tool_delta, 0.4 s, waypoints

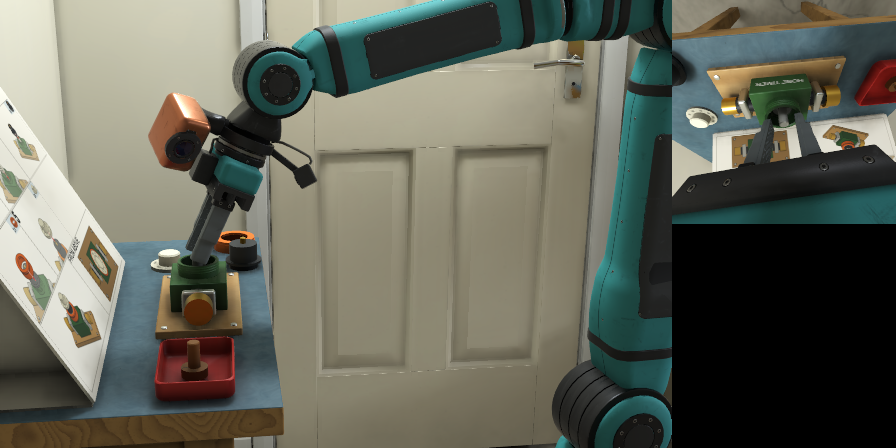R -168 386 1148, -41 90 -12, 27 0 -96, 30. Camera 1344, 0 30 95, 100 0 0

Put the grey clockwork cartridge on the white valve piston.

R501492490500499500500
